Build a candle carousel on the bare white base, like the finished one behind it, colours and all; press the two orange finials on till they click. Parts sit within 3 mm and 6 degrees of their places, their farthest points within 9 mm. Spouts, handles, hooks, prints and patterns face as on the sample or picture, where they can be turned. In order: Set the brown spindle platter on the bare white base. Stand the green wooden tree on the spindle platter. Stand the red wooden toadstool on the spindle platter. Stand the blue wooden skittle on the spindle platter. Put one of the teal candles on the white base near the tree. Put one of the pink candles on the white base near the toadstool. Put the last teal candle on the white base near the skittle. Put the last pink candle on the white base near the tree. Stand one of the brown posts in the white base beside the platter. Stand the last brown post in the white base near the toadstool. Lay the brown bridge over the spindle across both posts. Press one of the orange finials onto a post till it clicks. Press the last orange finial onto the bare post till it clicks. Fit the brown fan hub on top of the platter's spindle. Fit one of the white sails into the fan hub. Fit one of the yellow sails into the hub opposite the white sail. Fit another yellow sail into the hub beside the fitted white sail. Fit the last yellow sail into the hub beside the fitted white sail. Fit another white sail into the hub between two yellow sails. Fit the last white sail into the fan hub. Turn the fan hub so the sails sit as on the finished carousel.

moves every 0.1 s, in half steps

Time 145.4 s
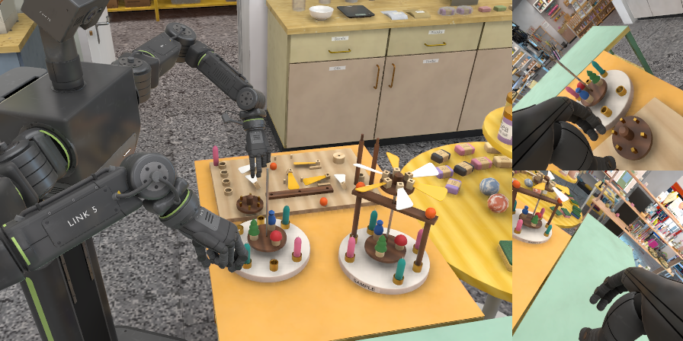C534 R486644397500600500600500491030t512518604i520561605m506560605r492534555l482533550e401612355 L498697546501600500482501598028t513481604i520441605m505440605r492466555l482467550e440623608

L423498614e379490517
L423498614500498500500e382492507
L423498614e390492499
L421500613501498502500e394492494
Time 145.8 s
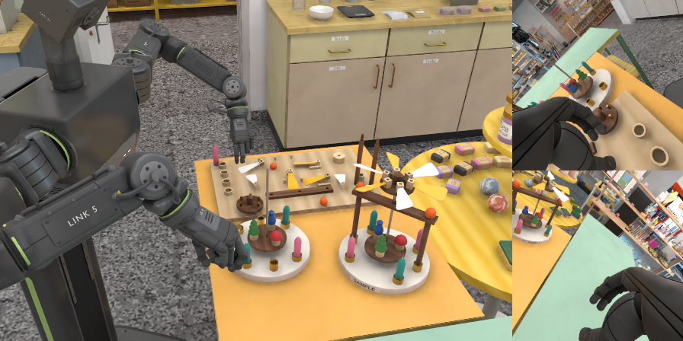C534 R486643397500600500600500491030t512518604i520561605m506560605r492534555l482533550e402612355 L486696565501600499481501598028t513481604i520441605m505440605r492466555l482467550e420622610

L423500614501498502500
L424500612501498502500
L426500610500498500500
L434504596500498500500
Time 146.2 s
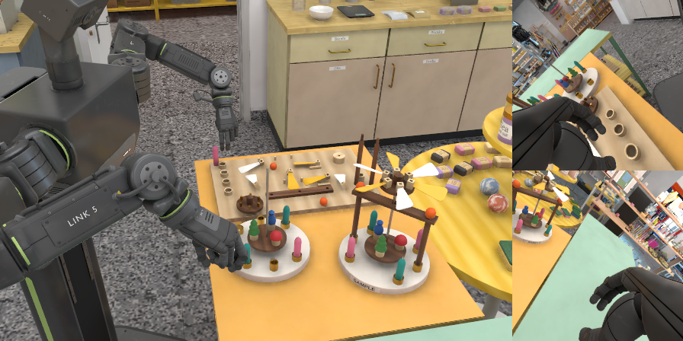C534 R486644397500600500600500491030t512518604i520561605m506560605r492534555l482533550e402612355 L474696583501600500479501598028t513481604i520441605m505440605r492466555l482467550e406621608

L449516573
L466520547
L483516524
hold
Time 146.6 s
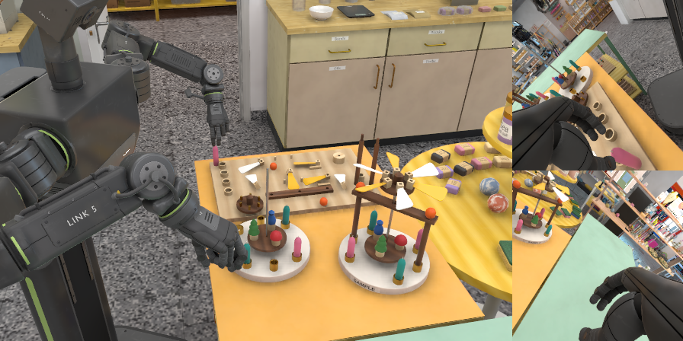C534 R486643397500600500600500491030t512518604i520561605m506560605r492534555l482533550e402612355 L468699592501600499479501598028t513481604i520441605m505440605r492466555l482467550e401621607

hold
hold
hold
L498510501
L498522501502498501500
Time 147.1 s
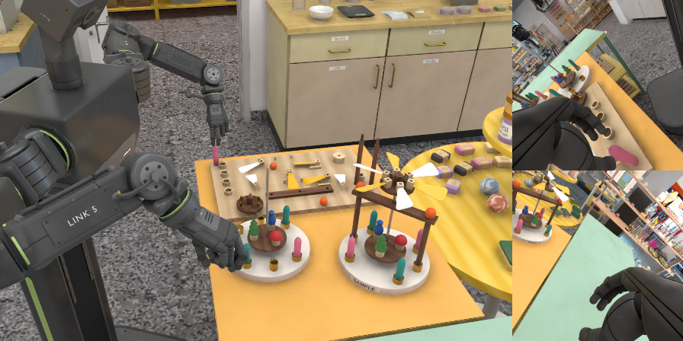C534 R486644397500600500600500491030t512518604i520561605m506560605r492534555l482533550e402612355 L467700593501600500479500598028t513481604i520441605m505440605r492466555l482467550e401621607

L498530501
L499534502
L500534500
L498530499
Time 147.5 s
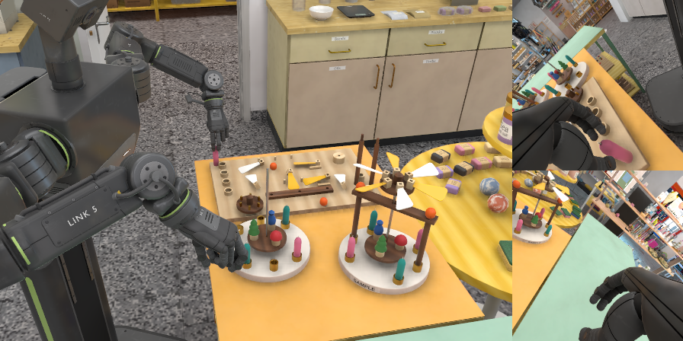C534 R486644397500600500600500491030t512518604i520561605m506560605r492534555l482533550e402612355 L467705593500600500478500598028t513481604i520441605m505440605r492466555l482467550e403623607

L498520499
hold
hold
hold
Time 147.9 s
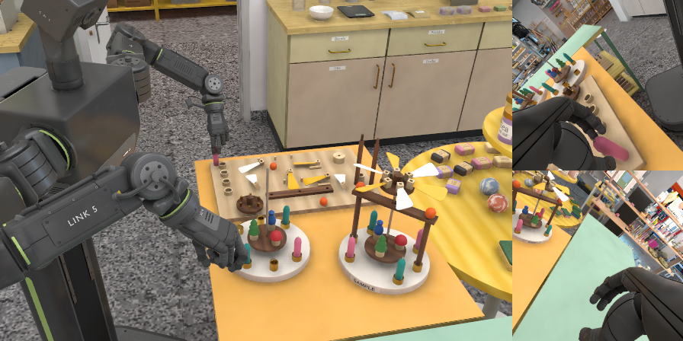C534 R486644397500600500600500491030t512518604i520561605m506560605r492534555l482533550e402612355 L467708593500600500478500598028t513481604i520441605m505440605r492466555l482467550e404624608

hold
L498500499t500495500i500506500m501505500
L498502499t500489500i500511500m501511500
Lt500493500i500507500m500507500
L498502499t500494499i499503499m500502499
